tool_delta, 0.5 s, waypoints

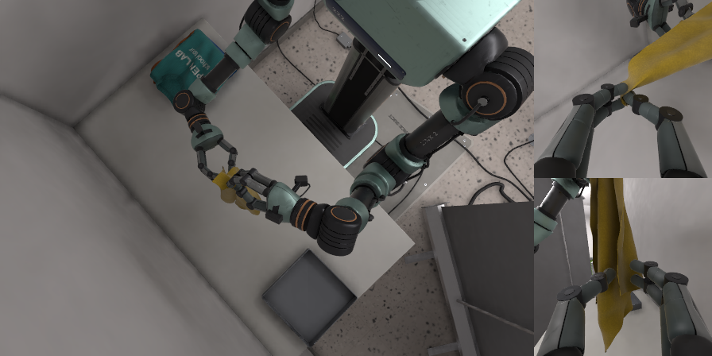R -109 988 118, 46 -24 -86, -88 0 -47, 19, tips 0 -19 145, 12 17 147, -12 18 146. L -62 777 72, -83 38 41, 5 78 -62, 0, tips 0 9 144, 12 -1 145, -12 -3 143. Base. Camera 1322, 0 99 10, 100 0 0

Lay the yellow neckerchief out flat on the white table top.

R500498502500500500484t500509500i500491500m500493500 L500500500t500476485i500519489m500514493 B500500500
